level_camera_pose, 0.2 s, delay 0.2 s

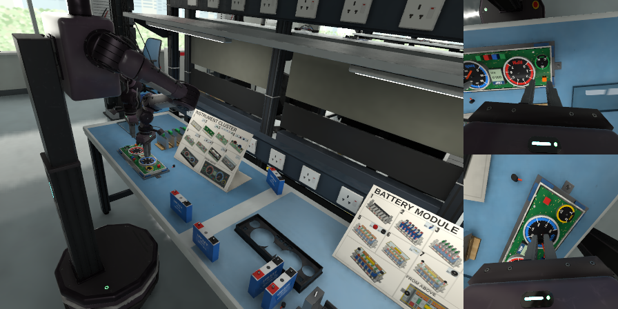R -374 689 1194, 0 100 0, -25 0 -97, 12. L -495 657 1344, 0 100 0, -52 0 85, 23. Base. Camera 764, 4 48 88, 100 -9 0
R407672548500600500475500403012 L376664586500600500448500585023 B500500500

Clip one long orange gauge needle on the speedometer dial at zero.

R407676548500600500475500403000
